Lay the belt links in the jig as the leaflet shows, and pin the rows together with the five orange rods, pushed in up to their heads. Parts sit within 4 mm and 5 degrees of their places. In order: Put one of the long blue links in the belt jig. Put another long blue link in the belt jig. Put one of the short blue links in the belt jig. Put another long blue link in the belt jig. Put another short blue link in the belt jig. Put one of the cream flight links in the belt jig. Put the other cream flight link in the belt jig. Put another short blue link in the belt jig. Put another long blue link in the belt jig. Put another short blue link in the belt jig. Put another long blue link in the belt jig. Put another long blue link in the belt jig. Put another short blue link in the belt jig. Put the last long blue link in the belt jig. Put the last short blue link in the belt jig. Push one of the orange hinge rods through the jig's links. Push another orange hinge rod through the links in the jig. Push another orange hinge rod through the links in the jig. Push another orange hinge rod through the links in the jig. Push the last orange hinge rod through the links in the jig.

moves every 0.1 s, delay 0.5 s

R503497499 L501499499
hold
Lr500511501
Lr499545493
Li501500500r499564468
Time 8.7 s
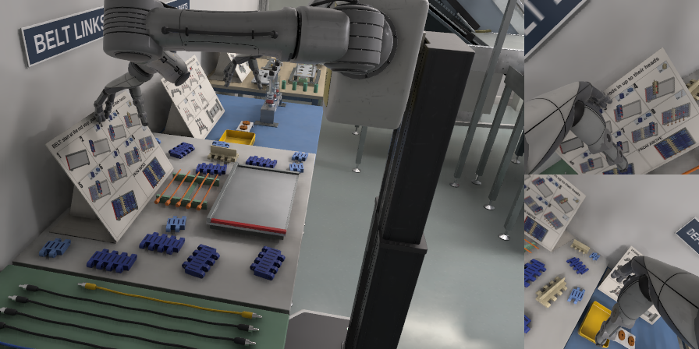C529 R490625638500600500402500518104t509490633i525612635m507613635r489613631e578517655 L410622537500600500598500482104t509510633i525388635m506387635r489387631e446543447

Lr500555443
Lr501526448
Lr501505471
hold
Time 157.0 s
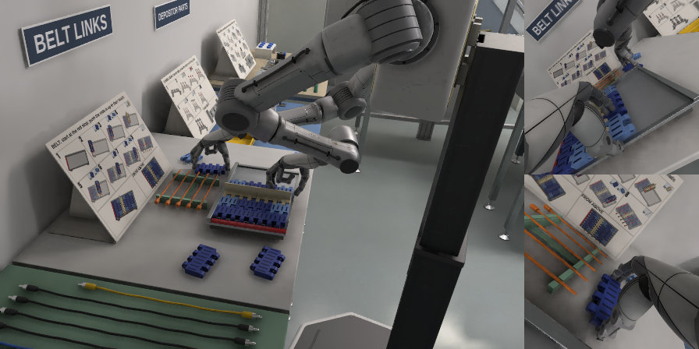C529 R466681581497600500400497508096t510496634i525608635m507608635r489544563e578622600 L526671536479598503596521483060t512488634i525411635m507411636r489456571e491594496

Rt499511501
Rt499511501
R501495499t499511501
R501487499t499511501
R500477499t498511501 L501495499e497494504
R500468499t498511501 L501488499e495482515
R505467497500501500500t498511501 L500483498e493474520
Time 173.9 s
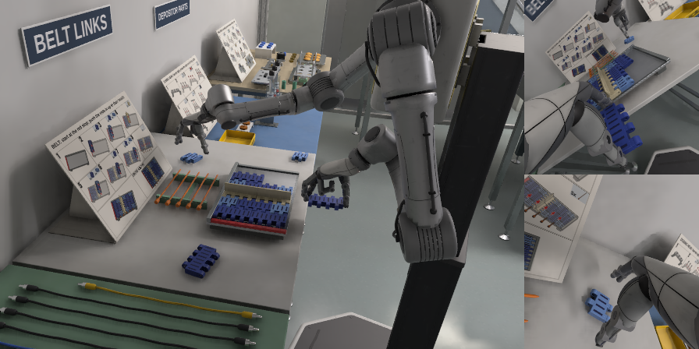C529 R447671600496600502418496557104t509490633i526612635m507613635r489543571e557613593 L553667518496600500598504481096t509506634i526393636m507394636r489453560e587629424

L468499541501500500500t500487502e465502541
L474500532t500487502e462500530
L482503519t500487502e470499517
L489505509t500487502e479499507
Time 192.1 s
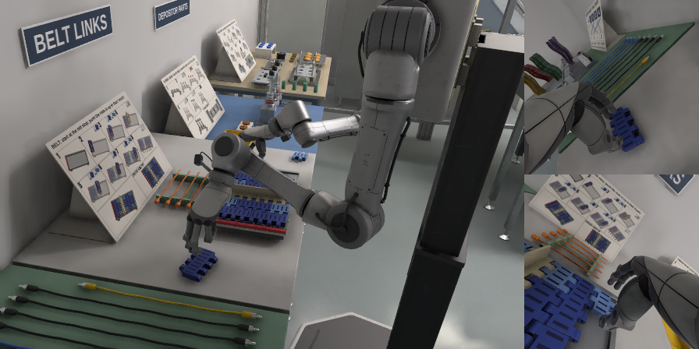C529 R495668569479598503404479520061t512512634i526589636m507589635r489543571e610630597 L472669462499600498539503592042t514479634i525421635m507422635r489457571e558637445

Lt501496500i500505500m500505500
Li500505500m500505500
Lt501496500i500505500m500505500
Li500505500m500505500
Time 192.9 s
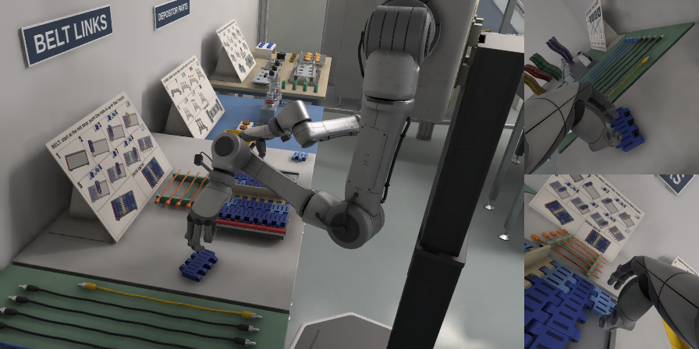C529 R495668569479598503404479520061t512512634i526589636m507589635r489543571e610630597 L472669462499600498539503592022t515472634i525433635m507434635r489457571e558637445

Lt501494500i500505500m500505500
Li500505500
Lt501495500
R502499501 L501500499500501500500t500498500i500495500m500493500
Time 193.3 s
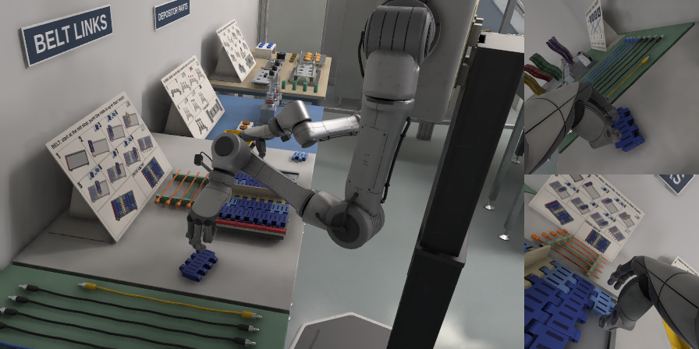C529 R495668569479598503404479520061t512512634i526589636m507589635r489543571e610630597 L472669462499600498539503592012t516468635i526439636m507440635r489457571e558637445

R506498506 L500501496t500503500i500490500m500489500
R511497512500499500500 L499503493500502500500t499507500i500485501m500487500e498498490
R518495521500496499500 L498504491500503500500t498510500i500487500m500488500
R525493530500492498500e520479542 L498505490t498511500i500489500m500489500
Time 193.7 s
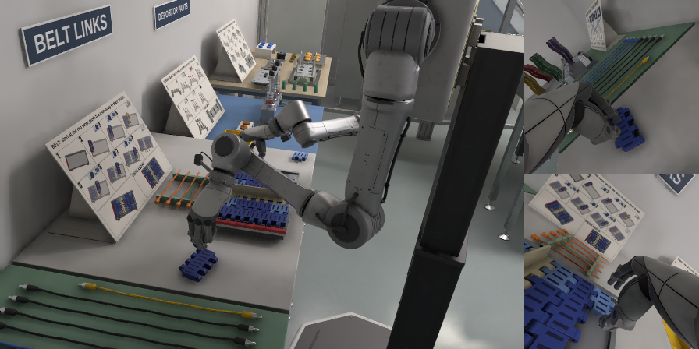C529 R495668569479598503404479520061t512512634i526589636m507589635r489543571e610630597 L472669462499600498539503592002t516462635i526444636m507445636r489457571e558637445

R532491540499486495500e523464562 L500503494500501500500t498512500i500490499m500489500
R537489547500481493500e523448574 Lt498511500i500489500m500489500
R539488550500478493500e521433576 Lt498511500i500489500m500489500
R540488550500477492500 Lt498511499i500489500m500489500
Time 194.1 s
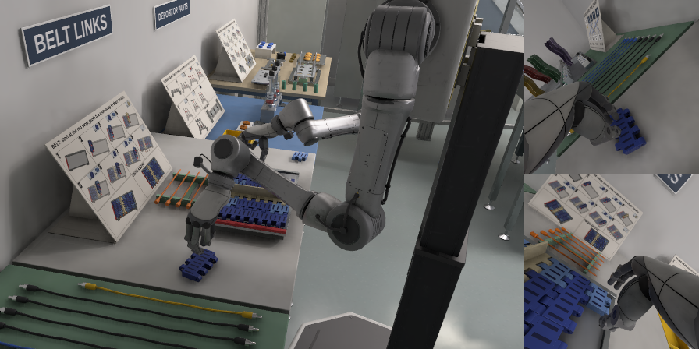C529 R498668572479598503404479519061t512512634i526589636m507589635r489543571e613630599 L471670460499600498541503591016t516465635i526433636m507433635r489457571e557636443

R540487549501477492500 Lt498512499i500489500m500489500
R539487547502478492500 Lt498512500i500489500m500489500
R535488542501483494500 Lt498512500i500489500m500488500
R530490537501488496500 Lt498511500i500489500m500488500
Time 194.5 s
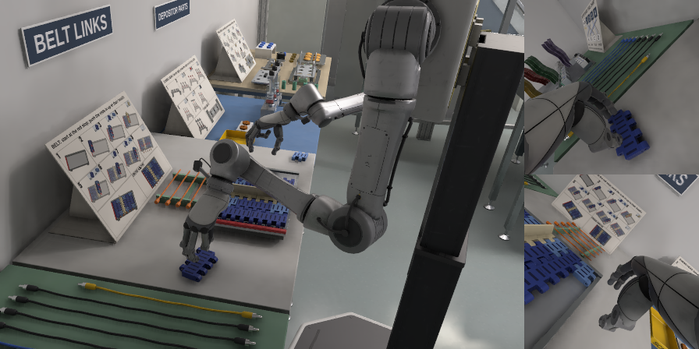C529 R514664591487599499401487493061t512512634i526589636m507589635r489543571e625609629 L471671459499600498543503590046t513480635i526418636m507418635r489457571e558636440

R523493527500494497500 Lt498511500i500489500m500489500
R516495518500498498500 Lt498511499i500490500m500489500
R508497508 Lt499508499i500492499m500491500
Li500495499
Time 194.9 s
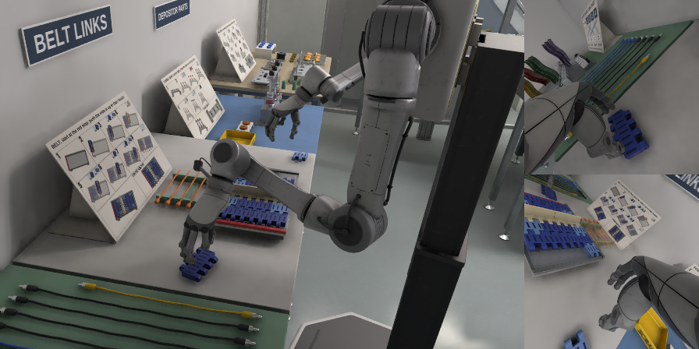C529 R528659609496600500406496466061t512512634i526589636m507589635r489543571e629583647 L471671459499600498542503590071t511493634i526406636m507406635r489457571e558636440

hold
Lt500501500
hold
hold
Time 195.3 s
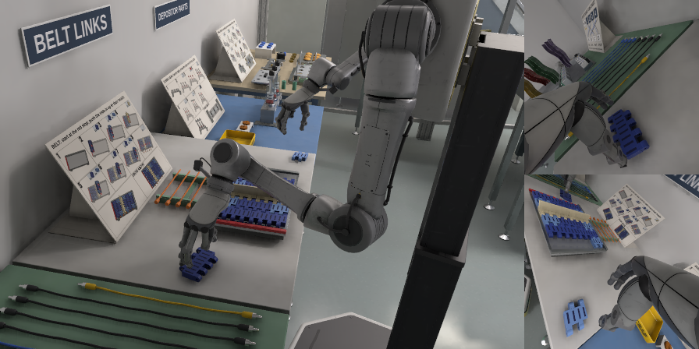C529 R537657619499600500409499459061t512512634i526589636m507589635r489543571e633564654 L471671459499600498543503590102t509508634i526390636m507390636r489457571e558636440

R501499498
R500499497
hold
hold
L500501499
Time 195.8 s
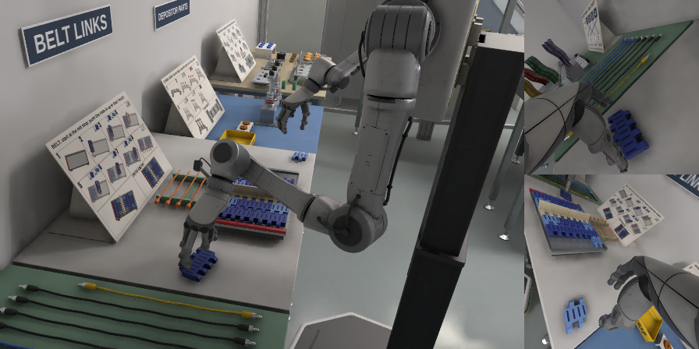C529 R537657619500600500409500459061t512512634i526589636m507589635r489543571e632563654 L471671459499600498543503590104t509510633i526389635m507387636r489457571e558636440

L500507499
L500513499
L501516499
L500517499
L500515499
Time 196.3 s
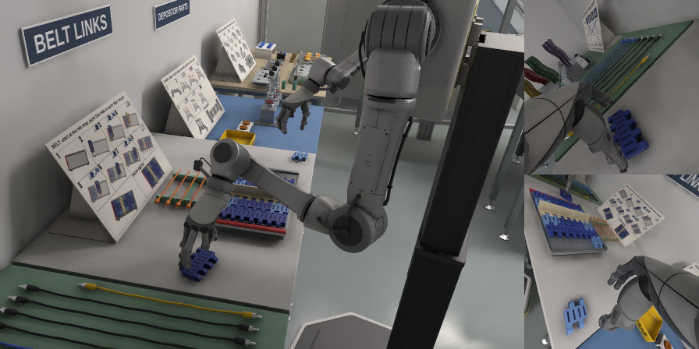C529 R537657619500600500409500459061t512512634i526589636m507589635r489543571e632564654 L471671459499600498542503590104t509510633i526389635m507387636r489457571e558636440

L500511499
L501505499
hold
hold
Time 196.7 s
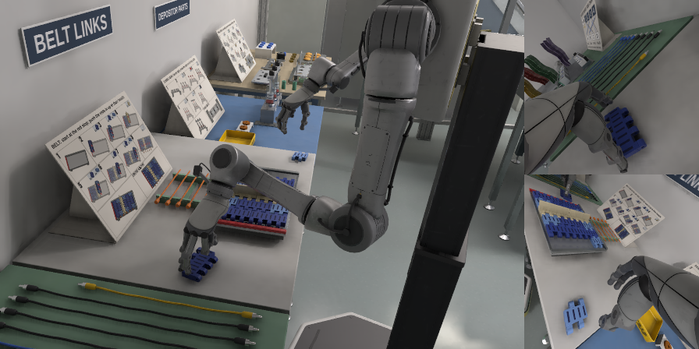C529 R537657619500600500409500459061t512512634i526589636m507589635r489543571e632564654 L470676459499600497542503590104t509510633i526389635m507387636r489457571e558636441

hold
Lt500497501i500502500m500503500
Lt501495501i500503500m500505500
hold
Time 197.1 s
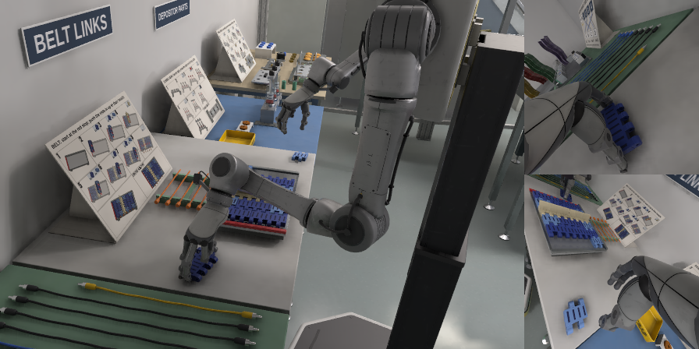C529 R537657619500600500409500459061t512512634i526589636m507589635r489543571e632564654 L470681459499600497542503590104t509510633i526389635m507387636r489457571e559636441

Lt500501500i500495499m500504500
Lm500504500
Lm500504500
Lm500504500
Lt500496501i500498500m500501500
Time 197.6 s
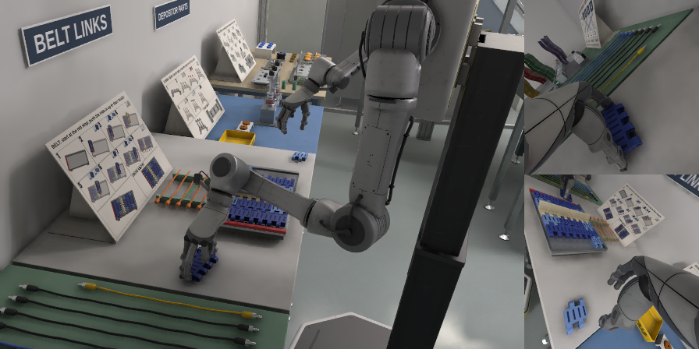C529 R537657619500600500409500459061t512512634i526589636m507589635r489543571e632564654 L470681459499600498542503590101t509509634i525393636m507390636r489457571e559636441

Lt500490502i500501500m500502500r500499499
Lt500486503i500504501m500504500r500500497
Lt500487502m500506500
Lt499490501i500504501m500509500r500500497
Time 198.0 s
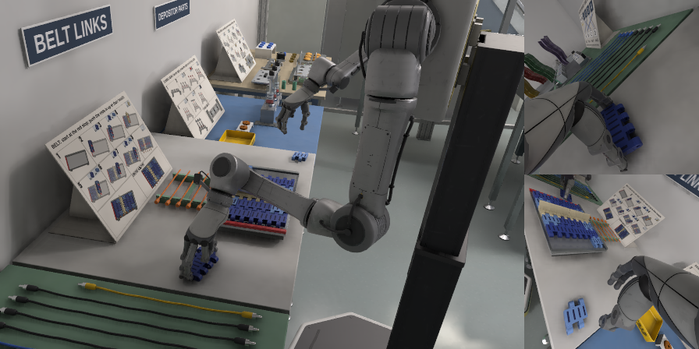C529 R537657619500600500409500459061t512512634i526589636m507589635r489543571e632564654 L470681459499600498543503590101t509510633i525390636m507394636r489457571e559636441

Lt499490501m500510500r500500497
Lt499491501r500500497
L500495499t499490502r500500497
L500487499t499490502r500499497
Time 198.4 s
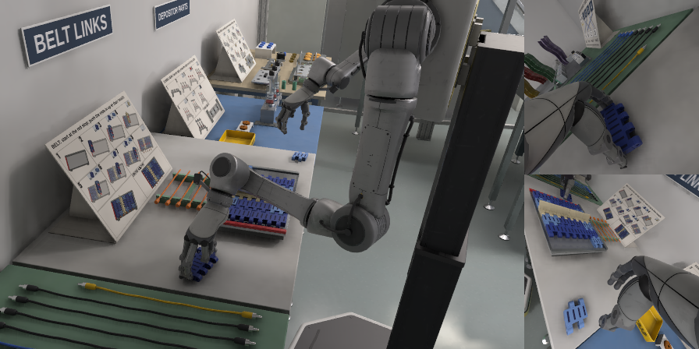C529 R537657619500600500409500459061t512512634i526589636m507589635r489543571e632564654 L470681459499600498543503590097t509506634i525391636m507393635r489456570e559636441

L501477499t499489502r500499497
L501468499500501500500t499489502r500499497e493500497
L503467504500502500500t499489502e492500499
L506471513500504500500t499489502r500499498e494500505
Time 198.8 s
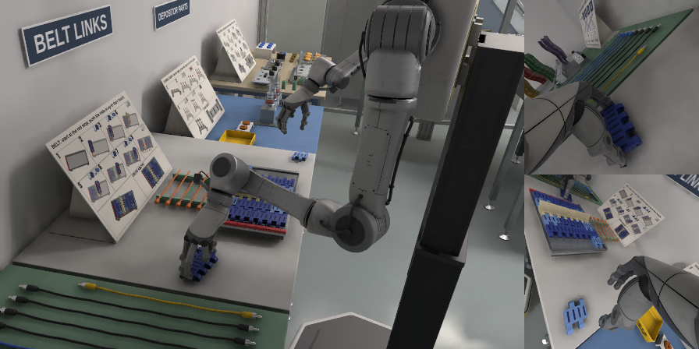C529 R537657619500600500409500459061t512512634i526589636m507589635r489543571e632564654 L470681459499600498543503590096t509506634i525393636m507394635r489457566e559636441

L511479527500507499500t499489501e498501510
L516486543500512499500t498489501r500498499e501502514
L521490554500517500500t498489501e504502515
L524492560500520500500t498490502e505501514
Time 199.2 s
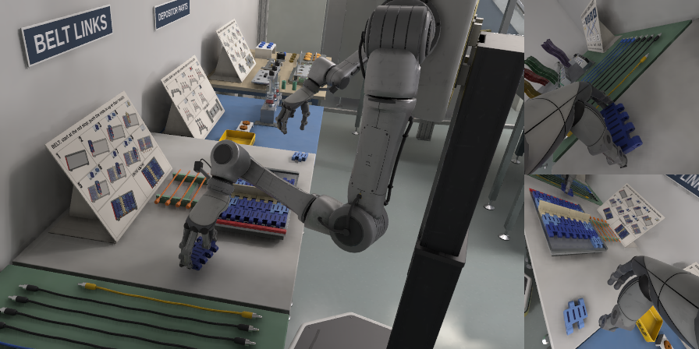C529 R537657619500600500409500459061t512512634i526589636m507589635r489543571e632564654 L471669460498600498544503590096t509506634i525393636m507394635r489455562e558636440

L524494561500522500500t498490502e503501514
L524495562501523500500t498489502e501501516
L524494562501524499500t498489501e499501517
L525494563501524499500t498489501e497500519
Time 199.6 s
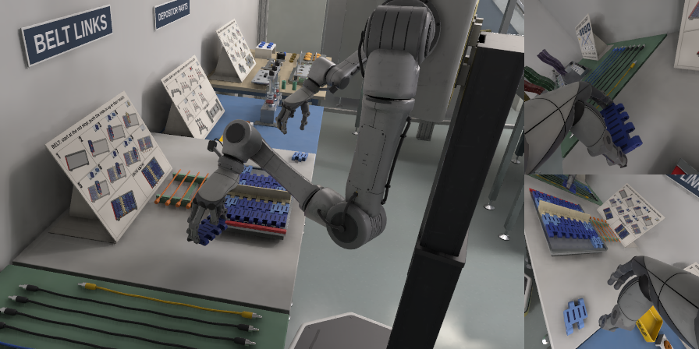C529 R537657619500600500409500459061t512512634i526589636m507589635r489543571e632564654 L477662476498600498558503581096t509506634i525393636m507394635r489454560e558637445

L525494563501523500500t498490501e495500521
L525494563501523500500t498490502e493500523
L525494564501524499500t498490502e492499526
L524494563501524499500t498489502e491497527
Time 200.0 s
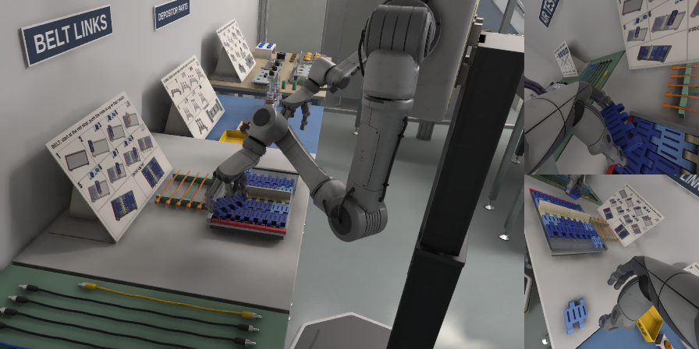C529 R537657619500600500409500459061t512512634i526589636m507589635r489543571e632564654 L487659503497600498581504558096t509506634i525393636m507394635r489453560e559637452

L524494563501524499500t498489501e490496528
L524494563502524499500t497489501e477494527
L524495561502521499500t497490501e465492526
L522497557501518500500t497490502e458488528
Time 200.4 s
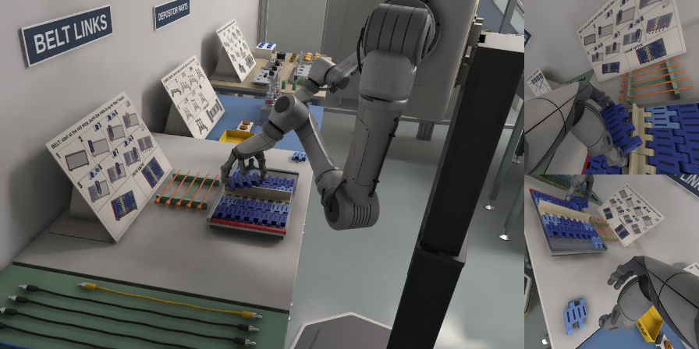C529 R537657619500600500409500459061t512512634i526589636m507589635r489543571e632564654 L497657526496600498595504532096t509506634i525393636m507394635r489453560e558637458

L518502547501513499500t497490502e460486525
L513510533501508499500t497489502i500501501e469488519
L508519519501504499500t497489501e485493509
L504527507502502499500t497489501e496499499
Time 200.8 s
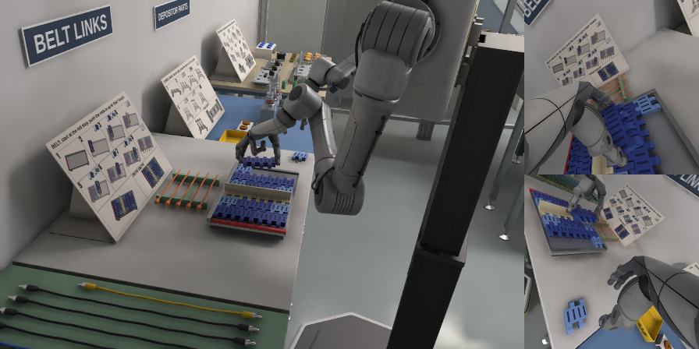C529 R537657619500600500409500459061t512512634i526589636m507589635r489543571e632564654 L507655553497600499600503499096t509506634i525393636m507394635r489453560e552635470

L502527499t497490501
R501499498 L500521494t497490501
L499512494t497490501
L499505497t497490501
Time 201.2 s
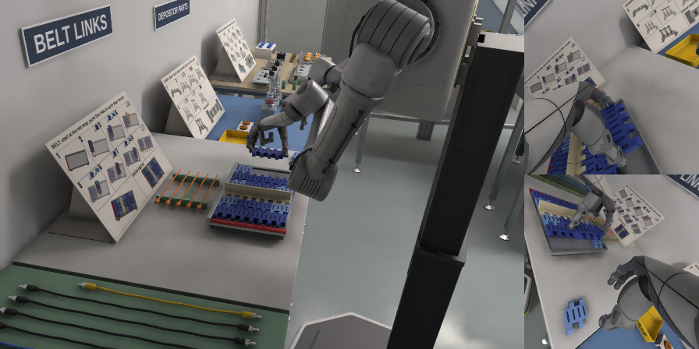C529 R537657619500600500409500459061t512512634i526589636m507589635r489543571e632564654 L514658571496600499598504483096t509506634i526393636m507394635r489453560e537630480

Lt496490501
Lt496490502
Lt496490502
Lt496490501
